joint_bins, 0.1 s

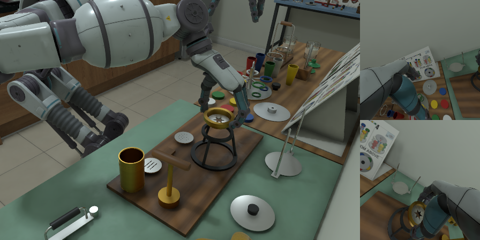R joints -29 105 75 118 66 -80 69, 708 -422 157, 0 1 -100, 91 -42 0, 74, tips 21 9 153, 34 103 154, 9 104 154. L joints 150 19 -81 103 79 -98 82, 683 -120 344, 0 0 -100, -100 0 0, 119, tips 22 14 152, 30 -130 154, 6 -130 154. Torso joints 271. Camera 740 -1087 556, -17 82 -55, 97 24 6

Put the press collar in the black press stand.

127 128 127 129 126 129 130 127 128 128 128 128 128 128 128 128 128 128 128 128 128 128 128 128 255 128 128 128 128 128 128 128 128 128 128
